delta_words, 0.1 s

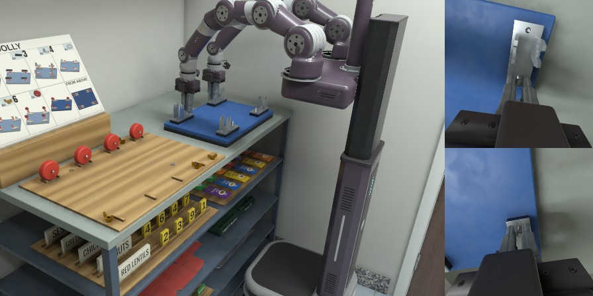R -17 558 1791, -1 100 0, -86 -1 51, 14. L -120 558 1616, 0 100 0, -86 0 51, 14. Base. Camera 634, 2 42 91, 100 -5 0

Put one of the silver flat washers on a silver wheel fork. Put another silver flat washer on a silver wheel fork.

R down 3 tipaway 0 close 5 L down 3 tipaway 0 close 5 B500500500
